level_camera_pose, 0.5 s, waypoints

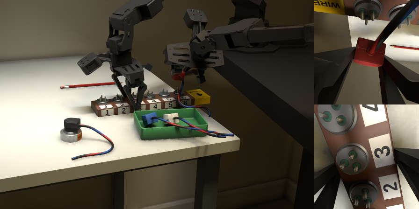R -49 434 1124, 13 99 4, 37 -1 -93, 60. L 66 372 1189, -37 61 70, -92 -14 -36, 27. Camera 451, 1 36 93, 100 -3 0
R488609531513599504537499407060 L517593547463561570408486464027

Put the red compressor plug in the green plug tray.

R488609531512599504537499407055 L517593548462562569408483465023
